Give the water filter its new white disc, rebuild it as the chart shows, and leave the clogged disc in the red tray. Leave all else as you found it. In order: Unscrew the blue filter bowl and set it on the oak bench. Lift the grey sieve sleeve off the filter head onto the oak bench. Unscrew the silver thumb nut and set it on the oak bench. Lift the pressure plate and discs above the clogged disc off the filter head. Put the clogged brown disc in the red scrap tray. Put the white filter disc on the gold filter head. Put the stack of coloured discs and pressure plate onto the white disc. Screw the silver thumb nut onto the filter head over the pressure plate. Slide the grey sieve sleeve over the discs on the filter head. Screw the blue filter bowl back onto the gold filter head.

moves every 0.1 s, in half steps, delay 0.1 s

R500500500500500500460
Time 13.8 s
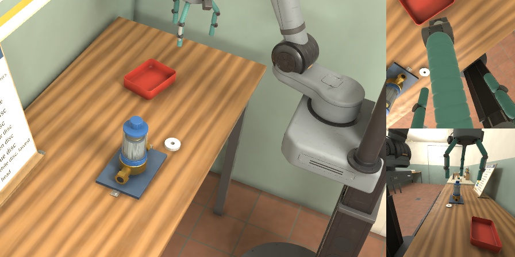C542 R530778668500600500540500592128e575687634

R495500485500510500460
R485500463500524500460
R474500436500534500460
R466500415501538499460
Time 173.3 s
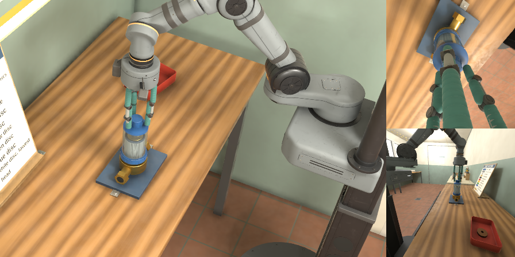C542 R495796583500600500555500583046e548695587

R500500500499380499500
R500500500500380500500
R500500500500380500500
R500500500499380499500
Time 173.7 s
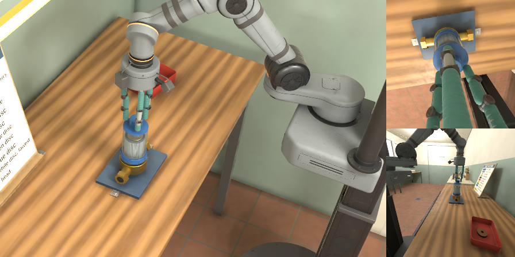C542 R495796583500600500470500595046e548696590

R500500500499378499500
R500500500499378501500
R500500500500382500500
R500500500500382500500
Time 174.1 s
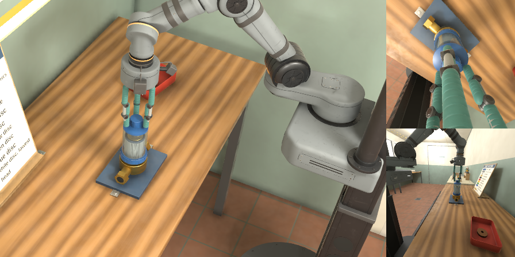C542 R495796583500600500403500524046e548697592

R500500500500390500500
R500500500500430500500
R500500500500474500500
hold
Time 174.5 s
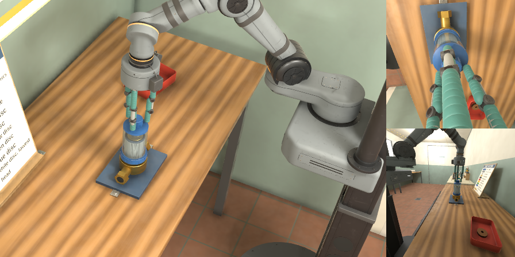C542 R495796583500600500404500471046e548697593

hold
R500500500500504500482
R500500500500514500500
R500500500500552500500
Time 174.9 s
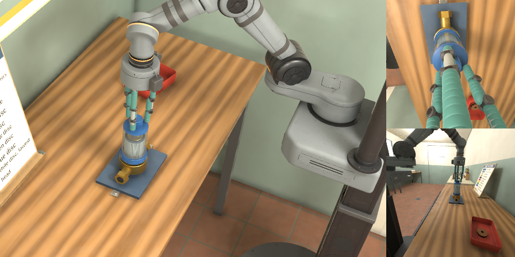C542 R495796583500600500404500474044e548697593

R500500500500590500500
R499500499500612500500
R499500499500618500500
R500500500500620500492
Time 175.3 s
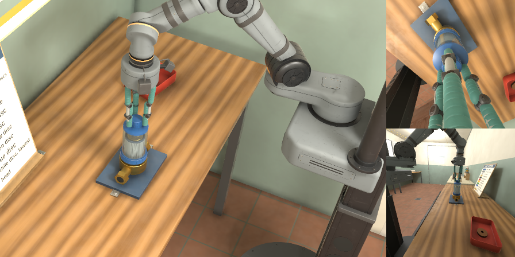C542 R495796583500600500408500539035e548697592

R500500500500620500500
R500500500500620500500
R500500500500620500500
R500500500500620500500
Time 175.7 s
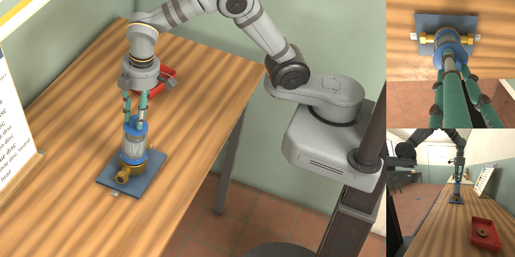C542 R495796583500600500473500596034e548696590

R500500500500620500500
R500500500500620500500
R500500500500620500500
R500500500500620500500
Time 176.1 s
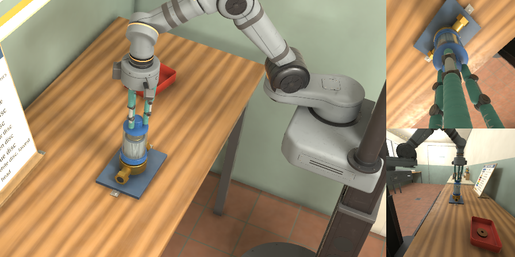C542 R495796583500600500567500574034e548695588

R500500500500620500500
R500500500500622500500
R500500500500622500500
R500500500500620500500
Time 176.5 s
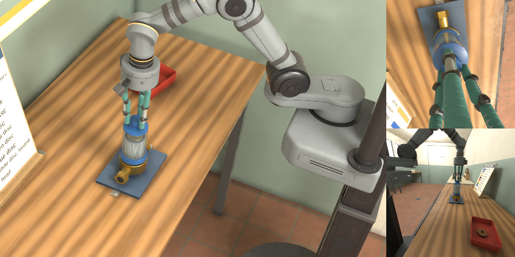C542 R495796583500600500600500504034e548695586

R500500500500618500500
R500500500500620500500
R500500500500620500500
R500500500500620500500
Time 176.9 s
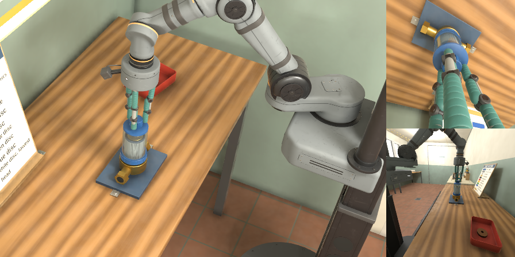C542 R495796583500600500566500425034e548695584

R500500500500614500500
R499500499500570500500
R499500499499524499500
hold
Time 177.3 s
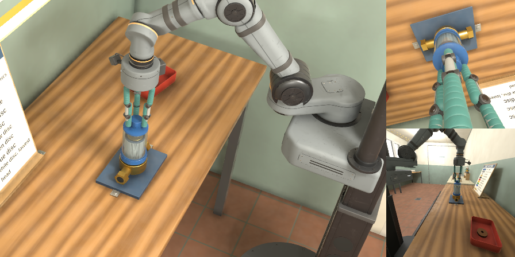C542 R495797583500600500507500400034e548696582

hold
R500500500500496500512
R500500500500486500500
R499500499499452499500
R500500500499416499500
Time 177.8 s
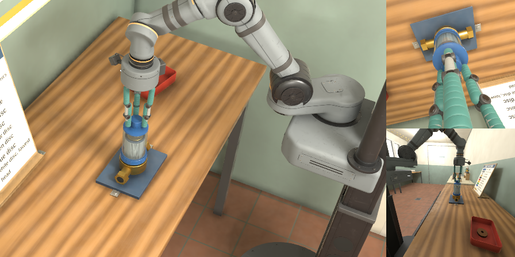C542 R495797583500600500511500401039e548696581

R501500501500396500500
R501500501500388500500
R501500499500386500500
R500500500499388501500
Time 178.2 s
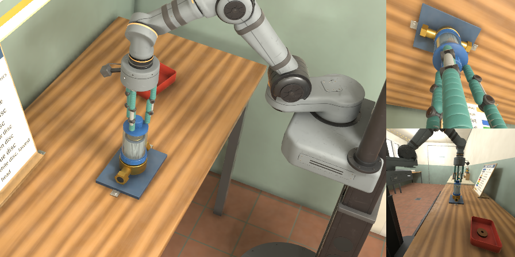C542 R495797583500600500573500432046e548696583

R500500500499388501500
R500500500500388500500
R500500500499388499500
R500500500499388499500
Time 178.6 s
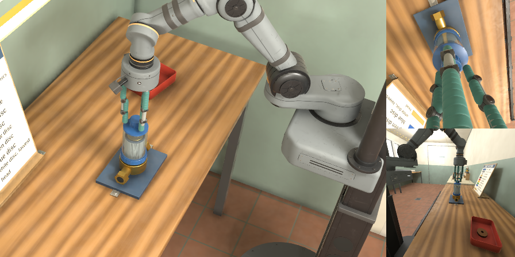C542 R495797583499600500600501509046e548695586

R499500501500388500500
R500500500500388500500
R500500500500388500500
R500500500500388500500
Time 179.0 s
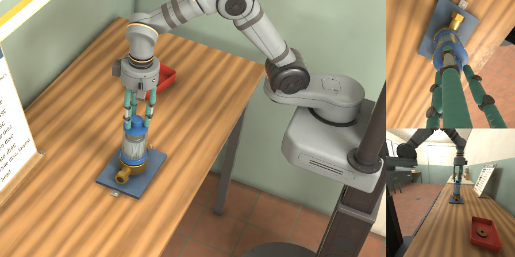C542 R495797583500600500551500586046e548696588

R500500500499388499500
R500500500499388499500
R500500500499388499500
R500500500500388500500
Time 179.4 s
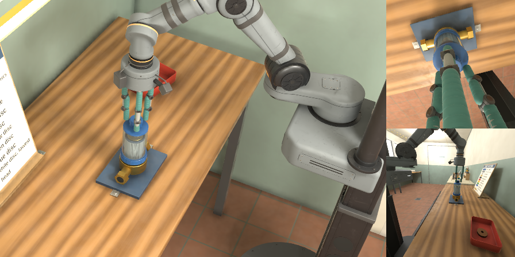C542 R495797583500600500480500598046e547696590

R500500500499386501500
R500500500499388501500
R500500500500388500500
R500500500500396500500
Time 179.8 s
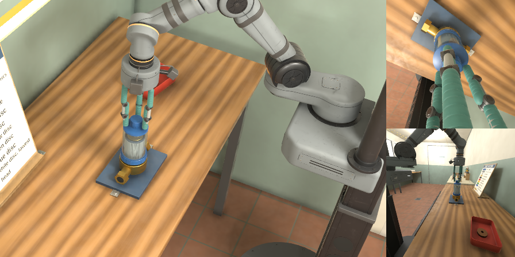C542 R495797583499600500414500551046e548697592

R500500500500434500500
R500500500500476500500
R500500500
hold
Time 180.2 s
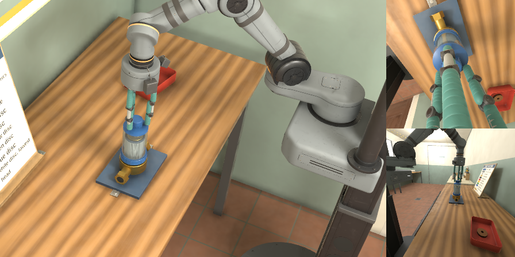C542 R495797583499600500400499503046e548697593

R500500500500502500482
R500500500500504500500
R500500500500512500500
R500500500500548500500
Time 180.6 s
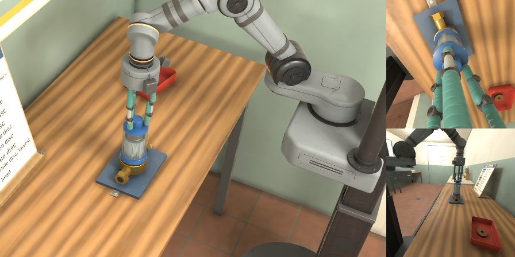C542 R495797583499600500400499505039e548697593

R500500500500584500500
R500500500500604500500
R500500500499612499492
R500500500499614499500
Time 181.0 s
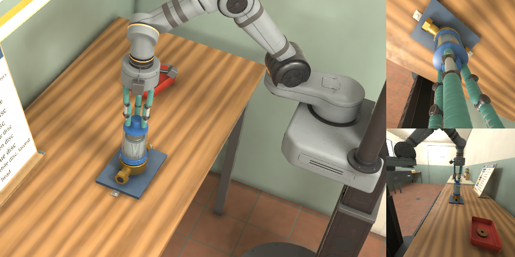C542 R495797583499600500422500563034e548697592

R500500500500612500500
R500500500500610500500
R500500500500612500500
R500500500500614500500
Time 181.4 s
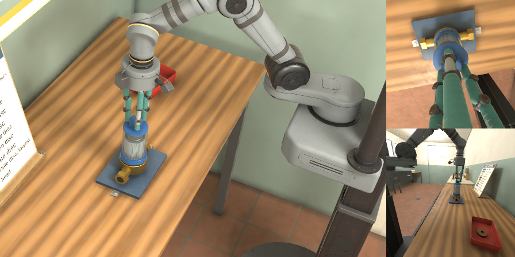C542 R495797583500600500495500600034e548696590

R500500500500612500500
R500500500500612500500
R500500500500612500500
R500500500500612500500
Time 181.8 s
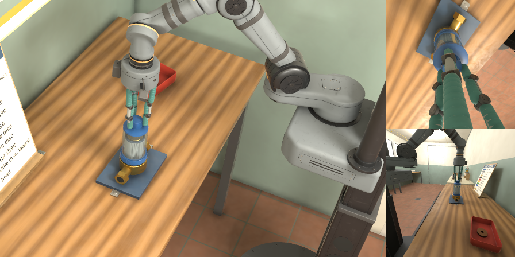C542 R495797583500600500578500563034e548696587

R500500500500612500500
R499500499500614500500
R499500499500612500500
R499500499500610500500
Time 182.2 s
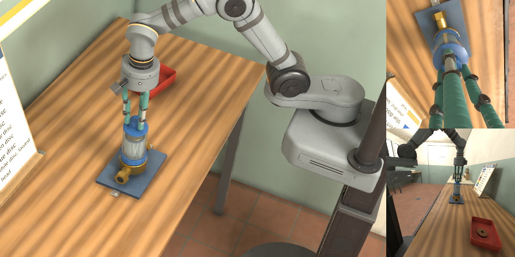C542 R495797583500600500599500484034e548696585

R499500499500612500500
R499500499500614500500
R499500499500614500500
R499500499500612500500
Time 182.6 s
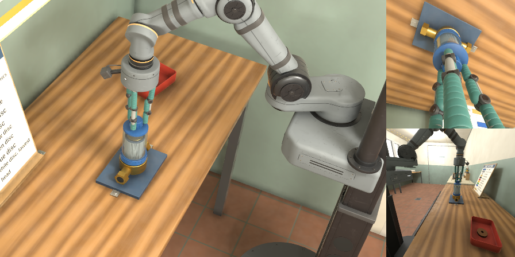C542 R495797583500600500562500422034e548696584

R499500499500604500500
R499500499500564500500
R499500499500524500500
hold
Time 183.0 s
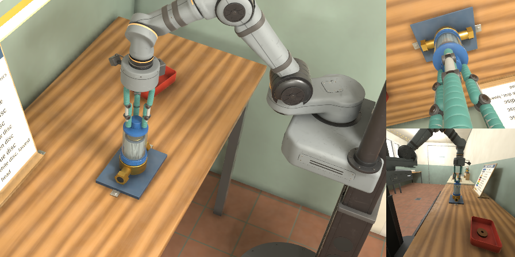C542 R495797583500600500507500400034e548696582

hold
R499500499500496500512
R499500499500486500500
R500500500500448500500
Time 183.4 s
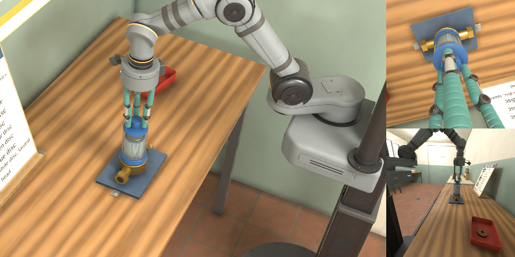C542 R495797583500600500509500400038e548696582

R501500501500410500500
R501500501500390500500
R500500500499386499500
R500500500499384499500
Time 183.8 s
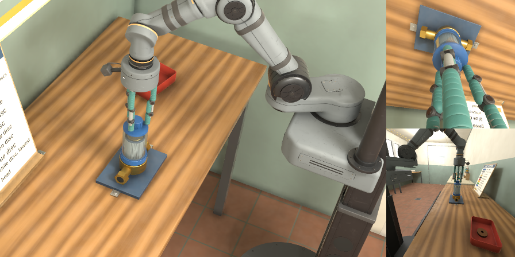C542 R495797583500600500569500427046e548696583

R500502500499384501500
R500500500499382501500
R500500500500380500500
R500500500500382500500
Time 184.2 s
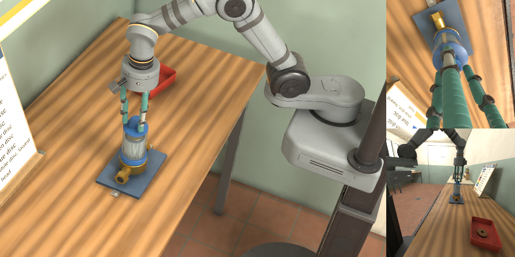C542 R495797583500600500600500506046e548696586

R500500500500382500500
R501500501499384499500
R501500501499384499500
R500500500500384500500
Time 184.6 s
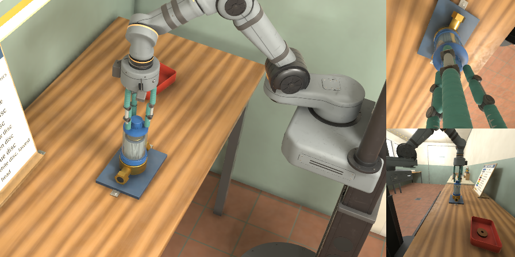C542 R496797583500600500559500581046e547696588

R499500499500382500500
R500500500500382500500
R499500501499382499500
R499500501499382499500
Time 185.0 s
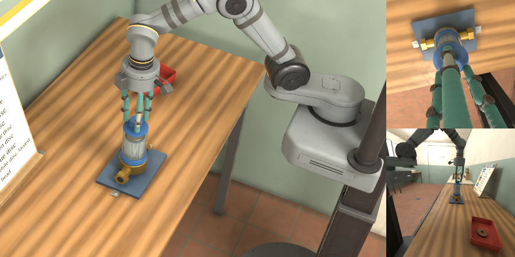C542 R495797583500600500476500597046e547696590

R500500500500382500500
R501500499499382501500
R501500499500384500500
R500500500500384500500
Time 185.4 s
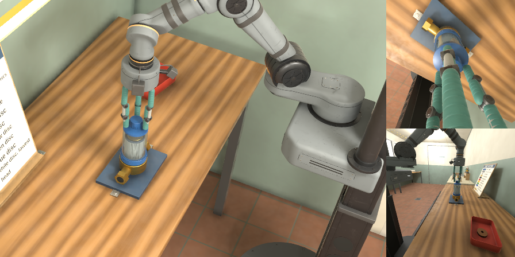C542 R495797583499600500406500533046e548697592

R500500500499390499500
R500500500499430499500
R499500501500476500500
R500500500
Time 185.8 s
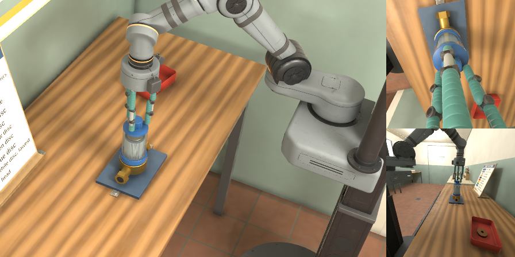C542 R495797583500600499402500481046e548698593

hold
R500500500500502500479
R500500500500504500500
R500500500500512500500
R500500500500550500500
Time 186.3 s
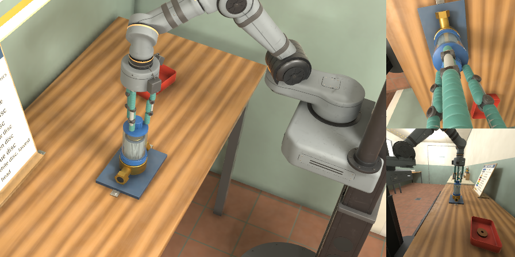C542 R495797583500600500402500483042e548698593

R500500500500590500500
R500500500500608500500
R500500500500616500500
R500500500500618500500
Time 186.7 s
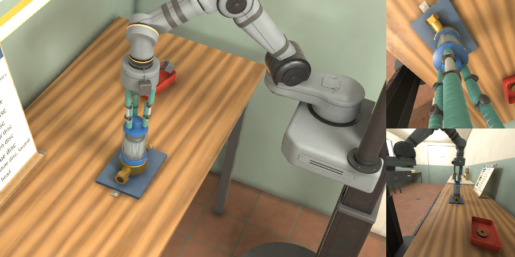C542 R495797583500600500407500537034e548697592

R500500500500618500500
R500500500500618500500
R500500500500618500500
R500500500500618500500
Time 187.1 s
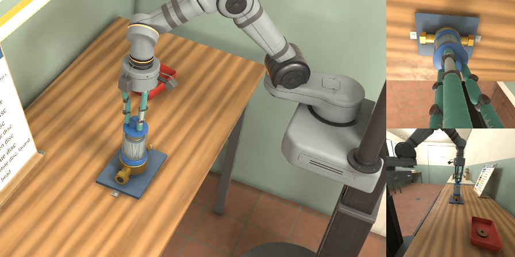C542 R495797583500600500469500595034e548696590

R500500500500618500500
R500500500500620500500
R500500500500618500500
R500500500499618499500
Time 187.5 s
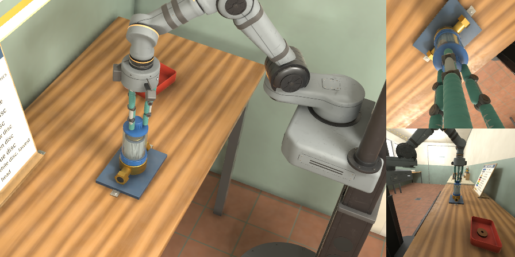C542 R495797583499600500554500584034e548696589

R500500500499618499500
R500500500499618499500
R500500500500618500500
R499500499500620500500
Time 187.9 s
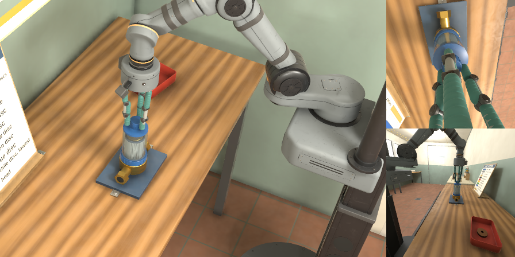C542 R495797583500600500599500512034e547696586

R499500499499616499500
R500500500499602499500
R500500500500586500500
R499500499500574500500
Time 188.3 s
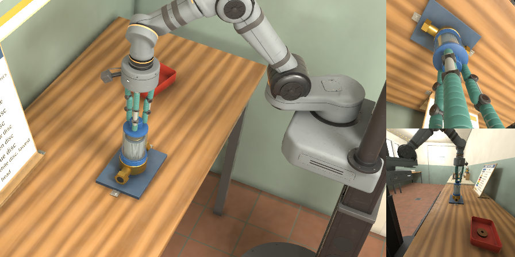C542 R495798583500600500571500430035e548696584

R499500499500564500500
R500500500500540500500
hold
R499502499500506500500
